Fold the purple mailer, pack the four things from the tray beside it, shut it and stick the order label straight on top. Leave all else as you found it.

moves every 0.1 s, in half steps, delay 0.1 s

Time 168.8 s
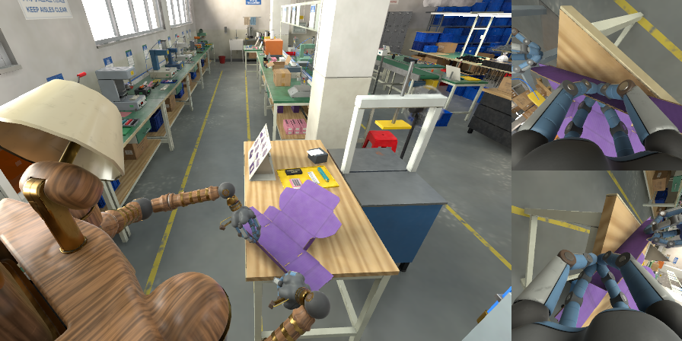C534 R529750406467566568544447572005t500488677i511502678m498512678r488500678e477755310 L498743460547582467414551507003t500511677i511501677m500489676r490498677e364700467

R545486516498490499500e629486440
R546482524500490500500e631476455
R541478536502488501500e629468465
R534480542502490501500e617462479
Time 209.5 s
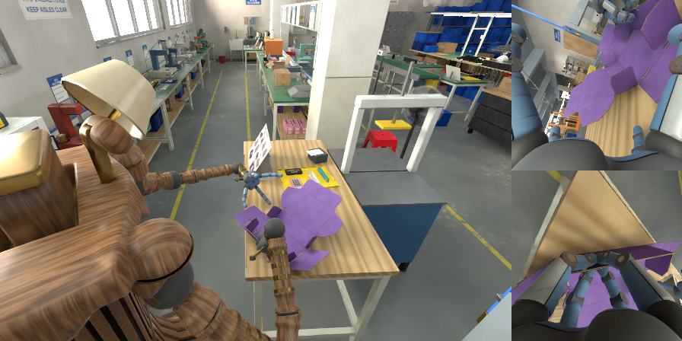C534 R518742441495593536508465593002t500489678i511500679m499511678r489501679e526721323 L516721525561506421426539446196t500638658i638501662m500361662r361500662e384707530

R523506517482502520500t498523484e545458541 L563492421e537512491
R523508517481502522500i466500473m501467475r535499473e554442536 L553492432e530508492
R524510515480502524500e543452540 L543494445
R515510511486502516500 L536496451
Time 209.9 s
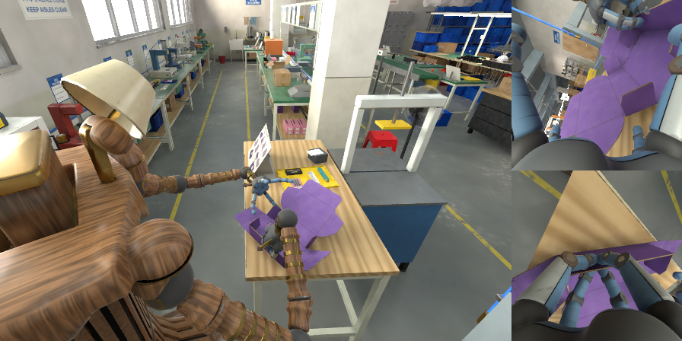C534 R522741444481595524513478597002t500489678i511499678m499511678r489501678e536711332 L529719510560506420425539447196t500637659i638501662m500362662r362500662e390709528

R505510504495500506500 L533494452
R498510499499500502500 L512486459503500499500
L486478469504500495500
L471476473503500493500r499501500e468506498
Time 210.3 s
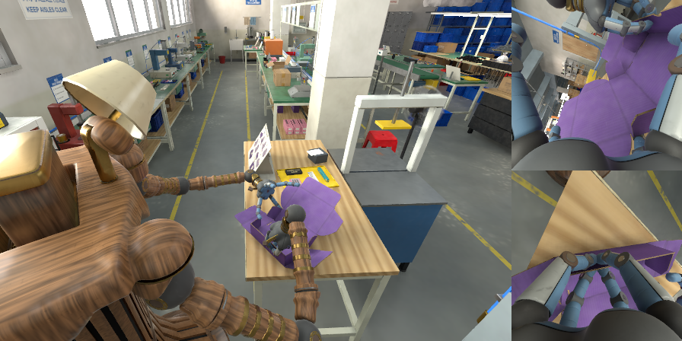C534 R523741445476595520514483597002t500489678i511499678m500511678r489501678e537710333 L533718501560507420425540447196t500637659i638501662m500362662r362499662e390711527

L468478474503500493500
L465482471505500494500
L462488467506500492500r503501502
L458496463510500487500m500499499e460520482
